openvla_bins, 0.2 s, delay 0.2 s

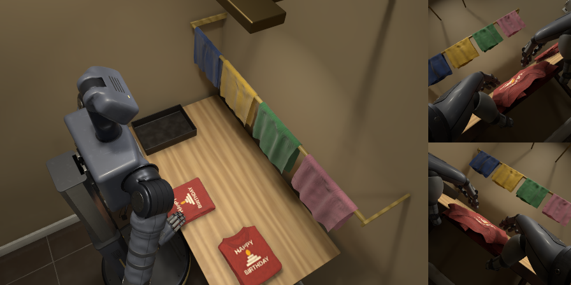R -183 377 1497, 49 -10 87, 44 -83 -35, 88, tips 16 -5 124, 21 98 125, 4 99 125, -12 99 122, -27 97 106. L -248 280 1564, 75 29 60, -64 54 55, 88, tips 15 5 124, 21 -98 125, 4 -99 126, -13 -99 122, -28 -99 105. Base. Camera 2248, 4 -59 -81

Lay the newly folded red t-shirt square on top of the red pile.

131 126 130 128 128 128 236 128 128 128 128 128 128 128 128 128 128 128 128 128 128 128 132 127 130 128 128 128 236 128 128 128 128 128 128 128 128 128 128 128 128 128 128 128 128 128 128
